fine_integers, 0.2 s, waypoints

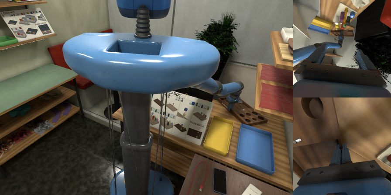R 496 -671 28, 0 1 -100, -41 91 1, 7. L 511 -88 336, -3 -85 -53, 100 -4 0, 94. Base. Camera -763 -139 915, 82 12 -56, 16 -99 2
49605,-67112,2755,-6635,30706,142,699,51149,-8784,33644,16406,15822,-9093,9400,0,0,0

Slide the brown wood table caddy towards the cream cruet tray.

51555,-65185,2992,-3701,31217,-60,11,51081,-8632,33681,16391,15786,-9081,9400,45,-16,3
